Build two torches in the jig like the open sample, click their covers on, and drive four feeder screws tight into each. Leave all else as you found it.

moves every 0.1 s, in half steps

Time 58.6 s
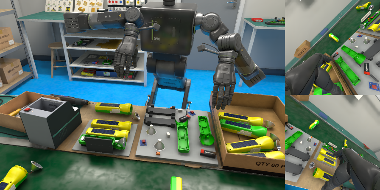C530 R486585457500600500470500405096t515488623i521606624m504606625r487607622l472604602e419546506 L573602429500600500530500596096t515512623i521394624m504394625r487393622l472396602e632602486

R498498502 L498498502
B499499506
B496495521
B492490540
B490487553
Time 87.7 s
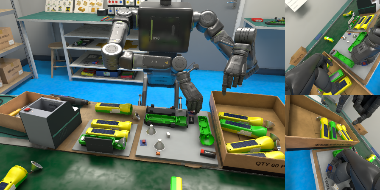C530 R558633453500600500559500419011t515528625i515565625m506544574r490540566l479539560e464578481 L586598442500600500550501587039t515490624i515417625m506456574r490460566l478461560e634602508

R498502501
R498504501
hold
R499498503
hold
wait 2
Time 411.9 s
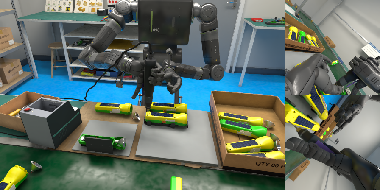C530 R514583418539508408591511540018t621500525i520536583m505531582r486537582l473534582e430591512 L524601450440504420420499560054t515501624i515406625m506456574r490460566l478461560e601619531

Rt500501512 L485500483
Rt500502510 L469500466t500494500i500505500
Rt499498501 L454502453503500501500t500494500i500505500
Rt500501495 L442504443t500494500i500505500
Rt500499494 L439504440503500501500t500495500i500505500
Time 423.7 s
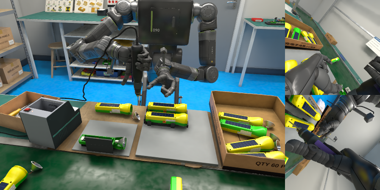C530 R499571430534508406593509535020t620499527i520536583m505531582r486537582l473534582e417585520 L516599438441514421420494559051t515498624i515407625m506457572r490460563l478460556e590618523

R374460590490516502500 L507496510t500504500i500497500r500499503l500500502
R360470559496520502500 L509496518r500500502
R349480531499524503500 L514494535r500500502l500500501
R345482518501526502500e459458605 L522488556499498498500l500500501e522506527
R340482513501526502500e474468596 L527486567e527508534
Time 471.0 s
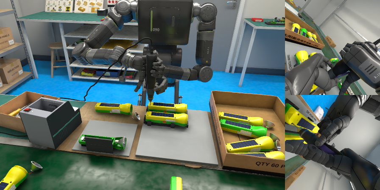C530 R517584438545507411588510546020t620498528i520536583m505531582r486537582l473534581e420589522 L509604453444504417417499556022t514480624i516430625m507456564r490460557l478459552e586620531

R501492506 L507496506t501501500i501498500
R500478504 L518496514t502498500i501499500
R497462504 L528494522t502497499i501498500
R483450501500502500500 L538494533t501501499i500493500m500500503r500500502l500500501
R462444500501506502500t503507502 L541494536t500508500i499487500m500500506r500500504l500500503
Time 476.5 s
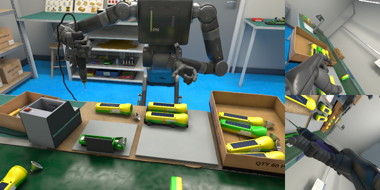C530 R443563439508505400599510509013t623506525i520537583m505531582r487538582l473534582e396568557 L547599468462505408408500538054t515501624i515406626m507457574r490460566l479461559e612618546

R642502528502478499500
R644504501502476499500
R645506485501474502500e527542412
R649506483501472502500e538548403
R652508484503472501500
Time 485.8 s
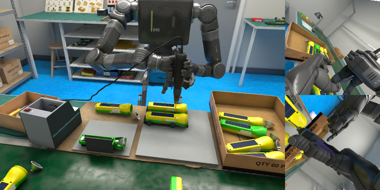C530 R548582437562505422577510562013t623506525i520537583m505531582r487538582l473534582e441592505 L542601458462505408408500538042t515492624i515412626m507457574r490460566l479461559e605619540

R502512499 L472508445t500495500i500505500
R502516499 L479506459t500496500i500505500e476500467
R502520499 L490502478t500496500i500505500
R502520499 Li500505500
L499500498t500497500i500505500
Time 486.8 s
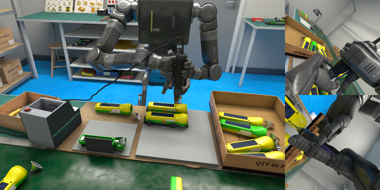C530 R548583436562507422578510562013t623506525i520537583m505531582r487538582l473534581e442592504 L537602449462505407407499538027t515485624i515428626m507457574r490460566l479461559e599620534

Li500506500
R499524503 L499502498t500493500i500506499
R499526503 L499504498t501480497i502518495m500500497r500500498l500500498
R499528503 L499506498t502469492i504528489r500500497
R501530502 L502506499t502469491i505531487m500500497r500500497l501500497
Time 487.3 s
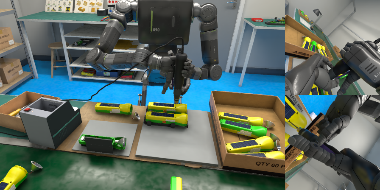C530 R548583436562507422577510562013t623506525i520537583m505531582r487538582l472534581e442592504 L538603449462505407407499538018t516478624i515432625m507457572r490460564l479461558e599620534

R500530500 L502506499t502471491i505533486m500500497r500500497
R500528500 L502504499500500500500i506532487m500500497r500500497l501500498
R498526501 Lm500500497r500500497l500500498
Lm500500497r500500497l500500498
hold
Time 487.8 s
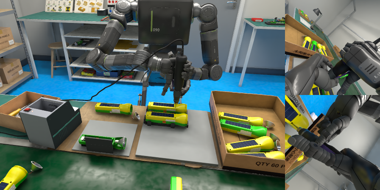C530 R548585436562507422577510563013t623506525i520537583m505531582r487538582l473534581e442592505 L538604448462505408407499538018t514478624i515433625m507457567r490460560l479461554e600620534

Lm500500497r500499497l500499498
hold
hold
R499512503 L503496501t502485496i503517495
R498506505 Lt501500500i500501500m500500501r500501501l500501501
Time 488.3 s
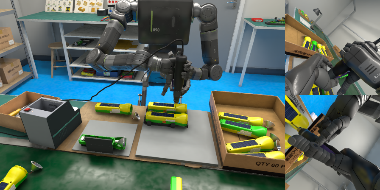C530 R548585436562507422577510562013t623506525i520537583m505531582r487538582l473534581e442592505 L538604449462505408407499538018t514478624i515433625m507457564r490459557l479460552e600620534

R498500505 L504496503t500501500i500499500
R497492504 L506496508t501500500i500498500
R497478504 L513494518t501497500i500498500
R495464503 L522492527t501497500i500498500
R481452502498504501500 L529492537t501501499i500491500m500500504r500500503l501500502
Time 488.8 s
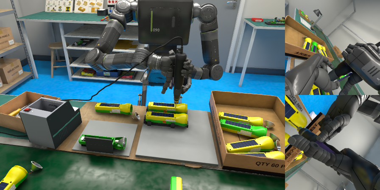C530 R548581436562505422578510562013t623506525i520537583m505531582r487538582l473534581e441592505 L540602451462504407407499538026t514485625i515429625m507457565r490460558l478461553e602620536

R460448503501506502500 L529492542t501508499i500486500m500500506l500500503
R415450502501512502500 L526492541t501514500i501483500m500500506
R375456501501518502500 L520492533t500514500i500484500m499500504r500500502l500500502
R351462502501522502500 L511496519i500490500m499500503r500500502
R348466505501524502500 L502498510t500504500r500500502l500500502
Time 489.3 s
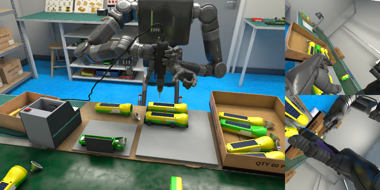C530 R524570437552505415585510552013t623506525i520537583m505531582r487538582l473534581e423584512 L546601460462505408407499538052t515500624i515407625m506457573r491460562l478461557e608619543

R349474507501524502500 L503498516r500500502
R350484511501526502500 L506494532500498500500r500500502l500500502e507498514
R349488513501526502500 L509492553e510498526
R350488515501526502500 L508490565500496500500r500500502l501500501e508498536
R350488515503526501500 L508492556e505500535
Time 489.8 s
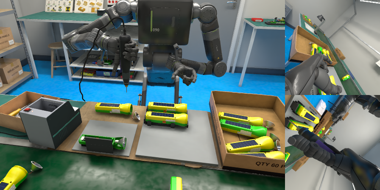C530 R485566439533505406594510533013t623506525i520537583m505531582r487538582l473534581e403576536 L547600469464505407407500536054t515501624i515406625m506457574r491460565l478461559e610618548

R348488514501528502500 L508494540e503500525
R349490512501528502500 L505498520e503500512
R350490506501528502500e479468587
R351494484503524501500e492490554
R358500461503520501500e502508514
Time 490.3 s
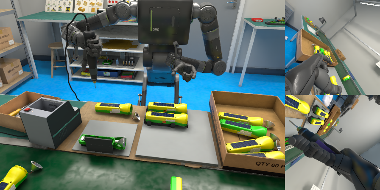C530 R447564441511505401599511511013t623506525i520537583m505531582r487538582l473534581e396568558 L548599475464505407407500536054t515501624i515406625m506457574r491460566l479461559e611618551

R367504443503518501500e506514484
R385506439501516502500e507516468
R416512440503510501500e510518456
R443516445503506501500e515518451 L502498499
R470520459e513516463
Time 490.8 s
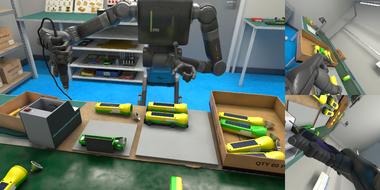C530 R420566427501504400599510501013t623506525i520537583m505531582r487538582l473534581e399574549 L548599475464505407407500536054t515501624i515406625m506457574r491460566l479461559e611618551

R490522478e509512481
R500516491e504506494 L503500501
Re500498500
hold
hold
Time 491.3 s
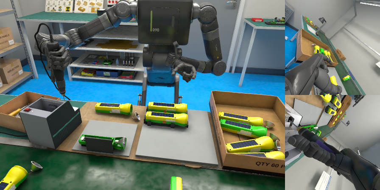C530 R419570424500504400599511501013t623506525i520537583m505531582r487538582l473534581e400576546 L548599475464505407407500536054t515501624i515406625m506457574r491460566l479461559e611618551

hold
hold
R503496501504500498500
R504496500
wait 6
R502498499
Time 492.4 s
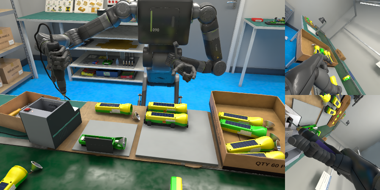C530 R419570424500505400600510501013t623506525i520537583m505531582r487538582l473534581e400576546 L548599475464505407407500536054t515501624i515406625m506457574r491460566l479461559e611618551

R501498497
R501502497
R502504499
R502506499
R500506500
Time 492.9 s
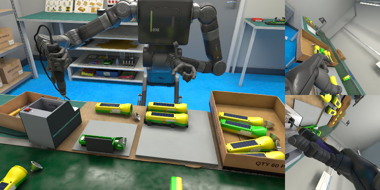C530 R419571423500505400600510501013t623506525i520537583m505531582r487538582l473534581e401577545 L548599475464505407407500536054t515501624i515406625m506457574r491460566l479461559e611618551

R503508501
R503508501
R502496499
R502496499
hold
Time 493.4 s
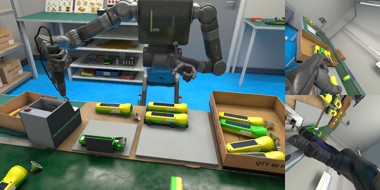C530 R419572423500505400600510501013t623506525i520537583m505531582r487538582l473534581e401577545 L548599475464505407407500536054t515501624i515406625m506457574r491460566l479461559e611618551

hold
hold
hold
R503480501
R504462505
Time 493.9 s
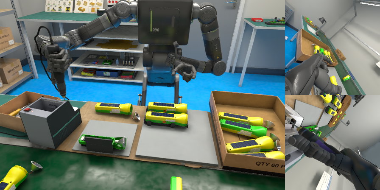C530 R419572423500505400600510501013t623506525i520537583m505531582r487538582l473534581e401577545 L548599475464505407407500536054t515501624i515406625m506457574r491460566l479461559e611618551

R516452521501498502500
R537456540
R575470560501494502500
R610482570501488502500
R634494569502484499500
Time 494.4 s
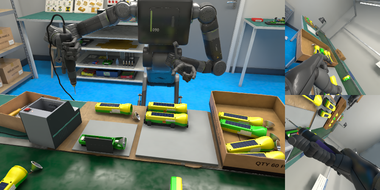C530 R432564434504504400599511505013t623506525i520537583m505531582r487538582l473534581e396569555 L548599475464505407407500536054t515501624i515406625m506457574r491460566l479461559e611618551

R637496557502482499500
R643502532503480501500
R647504508503476501500
R649506492500474500500e527542417
R649506488502472499500e538552407
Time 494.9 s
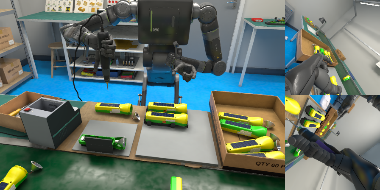C530 R469564442522504402597510522013t623506525i520537583m505531582r487538582l473534581e397570548 L548599475464505407407500536054t515501624i515406625m506457574r491460566l479461559e611618551

R654508489503472501500e545546399
R650506489504472503500e553536396
R653506492503472501500e563536395
R652506490503472501500e573532397
R652510495501472502500e582528402
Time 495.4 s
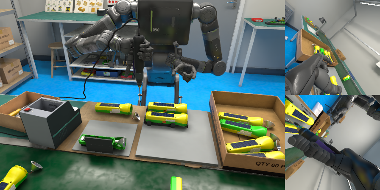C530 R508567440544504410589509544013t623506525i520537583m505531582r487538582l473534581e412581523 L548599475464505407407500536054t515501624i515406625m506457574r491460566l479461559e611618551

R650512500501474502500
R641516509502478504500
R626518514504480503500
R602518514502484504500
R579516514501488502500
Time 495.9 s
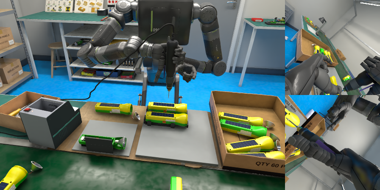C530 R541572442560504420579510560013t623506525i520537583m505531582r487538582l473534581e432587506 L548599474464505407407499536054t515501624i515406625m506457574r491460566l479461559e611618551

R551516509501492502500
R529520504
R510522502
R503520501
R498510501502498504500
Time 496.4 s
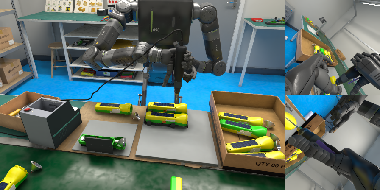C530 R549577444563504422577510563013t623506525i520537583m505531582r487538582l473534581e438590505 L548599474464505407407499536054t515501624i515406625m506457574r491460566l479461559e611618551

R500502500
hold
hold
hold
hold
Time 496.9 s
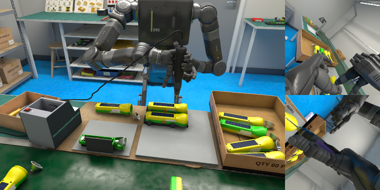C530 R549578444563504423577510563013t623506525i520537583m505531582r487538582l473534581e438590505 L548599474464505407407499536054t515501624i515406625m506457574r491460566l479461559e611618551

hold
R497496499
hold
hold
R498498501
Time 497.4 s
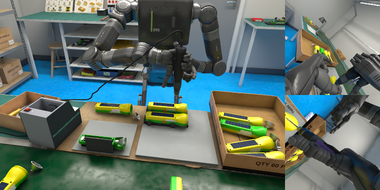C530 R549578443563504423577510563013t623506525i520537583m505531582r487538582l473534581e438590505 L548599474464505407407499536054t515501624i515406625m506457574r491460566l479461559e611618551

hold
hold
hold
hold
hold
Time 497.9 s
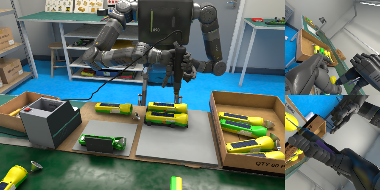C530 R548578444563504423577510563013t623506525i520537583m505531582r487538582l473534581e438590505 L548599474464505407407499536054t515501624i515406625m506457574r491460566l479461559e611618551

R501498502
R503498505
R503500505
hold
R500500500
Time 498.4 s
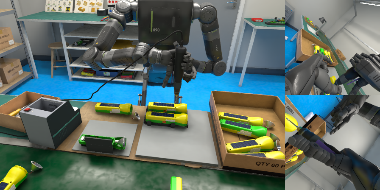C530 R549578444563504423577511563013t623506525i520537583m505531582r487538582l473534581e438591506 L548599474464505407407499536054t515501624i515406625m506457574r491460566l479461559e611618551

R500500500
R500504500
R500506500
R500508500
R500506500
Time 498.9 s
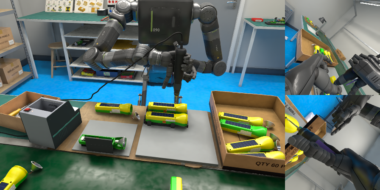C530 R549580444563504423577510563013t623506525i520537583m505531582r487538582l473534581e438591506 L548599474464505407407499536054t515501624i515406625m506457574r491460566l479461559e611618551

R500506500
R500504500
R500504500
R500502500
R500502500
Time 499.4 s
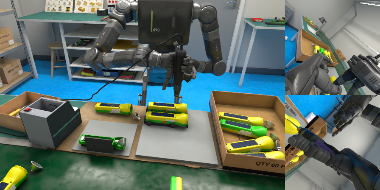C530 R549581444563504423577510563013t623506525i520537583m505531582r487538582l473534581e438592507 L548599475464505407407499536054t515501624i515406625m506457574r491460566l479461559e611618551

R499506498
R499508498
R500498500
hold
hold
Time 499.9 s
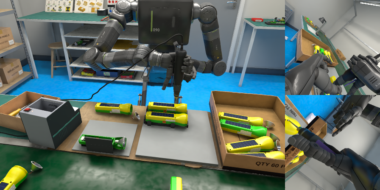C530 R549581444563505423577511563013t623506525i520537583m505531582r487538582l473534581e438592506 L548599475464505407407499536054t515501624i515406625m506457574r491460566l479461559e611618551

hold
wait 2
R499496498
R500494500
hold
hold
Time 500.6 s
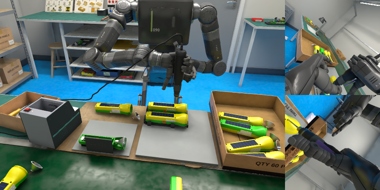C530 R549581444563505423577511563013t623506525i520537583m505531582r487538582l473534581e438592506 L548599474464505407407499536054t515501624i515406625m506457574r491460566l479461559e611618551

hold
hold
R500500500
R500502500
R500504500
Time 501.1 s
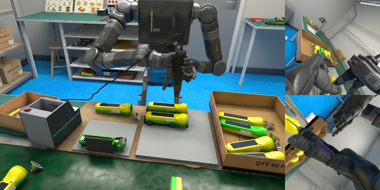C530 R549581444563504423577510563013t623506525i520537583m505531582r487538582l473534581e438592507 L548599475464505407407499536054t515501624i515406625m506457574r491460566l479461559e611618551

R498506501
R498508501
R500496500
hold
hold
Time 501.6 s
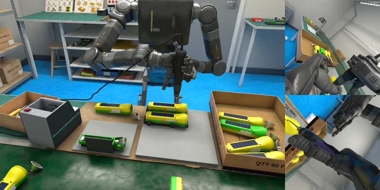C530 R549581444563505423577511563013t623506525i520537583m505531582r487538582l473534581e438592506 L548599475464505407407499536054t515501624i515406625m506457574r491460566l479461559e611618551

hold
hold
hold
hold
R499496498
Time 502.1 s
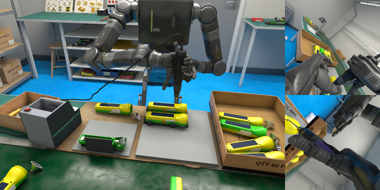C530 R549581444563505423577510563013t623506525i520537583m505531582r487538582l473534581e438592507 L548599474464505407407499536054t515501624i515406625m506457574r491460566l479461559e611618551

hold
hold
hold
R499498498
hold
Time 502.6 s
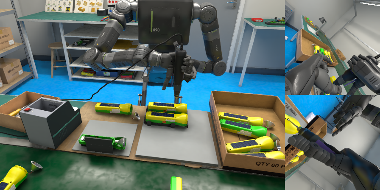C530 R549581444563504423577510563013t623506525i520537583m505531582r487538582l473534581e438592507 L548599474464505407407499536054t515501624i515406625m506457574r491460566l479461559e611618551

R500500500
hold
R500502500
R500504500
R500506500
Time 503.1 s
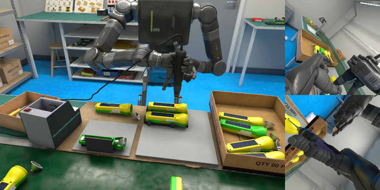C530 R549581444563505423577510563013t623506525i520537583m505531582r487538582l473534581e438592507 L548599475464505407407499536054t515501624i515406625m506457574r491460566l479461559e611618551

R500496500
hold
hold
hold
hold
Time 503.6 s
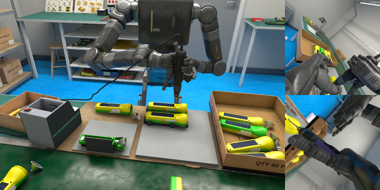C530 R549581444563505423577511563013t623506525i520537583m505531582r487538582l473534581e438592506 L548599474464505407407499536054t515501624i515406625m506457574r491460566l479461559e611618551

hold
hold
R500498500
hold
R498498501
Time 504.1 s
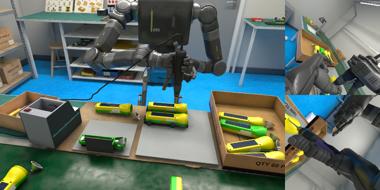C530 R549581444563504423577510563013t623506525i520537583m505531582r487538582l473534581e438592507 L548599474464505407407499536054t515501624i515406625m506457574r491460566l479461559e611618551

R498500501
hold
R500502500
hold
R500502500
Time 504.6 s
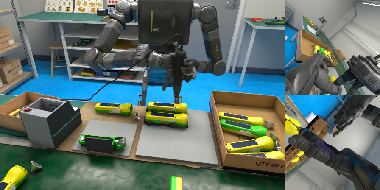C530 R549582444563504423577510563013t623506525i520537583m505531582r487538582l473534581e438592507 L548599474464505407407499536054t515501624i515406625m506457574r491460566l479461559e611618551

R500504500
R500506500
R500496500
R500496500
hold
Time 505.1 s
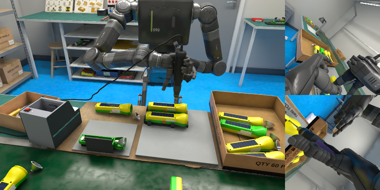C530 R549582444563505423577511563013t623506525i520537583m505531582r487538582l473534581e438592507 L548599475464505407407499536054t515501624i515406625m506457574r491460566l479461559e611618551

hold
hold
hold
L497500493t500496500i500504500
R500498500 L492502484t500494500i500505500
